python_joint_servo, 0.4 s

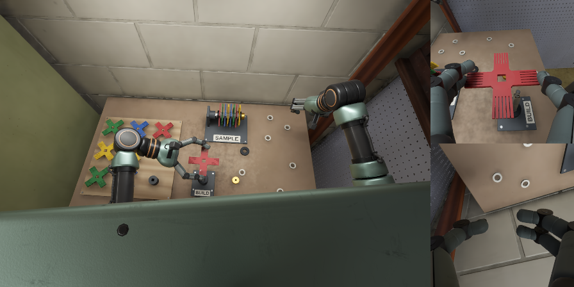R joints 1 28 106 24 -82 -61, 508 -372 176, 39 -4 -92, 35 93 11, 34, tips 0 -26 130, 12 25 131, -12 25 131. L joints -10 -2 106 61 -100 -4, 333 22 193, -12 -88 -47, -98 18 -9, 91, tips 0 57 146, 12 -45 147, -12 -57 146. Torso joints 881. Base. Head -4 66. Camera 112 -5 809, 41 -3 -91, -7 -100 0
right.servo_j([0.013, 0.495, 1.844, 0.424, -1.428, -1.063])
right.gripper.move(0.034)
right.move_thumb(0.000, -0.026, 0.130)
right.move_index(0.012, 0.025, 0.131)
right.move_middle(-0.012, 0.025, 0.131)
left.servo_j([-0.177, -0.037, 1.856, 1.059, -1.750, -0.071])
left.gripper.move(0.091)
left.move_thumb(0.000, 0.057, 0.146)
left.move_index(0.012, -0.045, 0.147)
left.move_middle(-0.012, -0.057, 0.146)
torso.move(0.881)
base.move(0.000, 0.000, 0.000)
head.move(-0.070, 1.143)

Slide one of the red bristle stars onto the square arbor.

right.servo_j([0.062, 0.365, 1.549, 0.330, -1.209, -1.193])
left.servo_j([-0.250, 0.010, 1.826, 1.089, -1.694, -0.165])
left.gripper.move(0.076)
left.move_thumb(0.000, 0.049, 0.147)
left.move_middle(-0.012, -0.045, 0.147)
head.move(-0.067, 1.143)
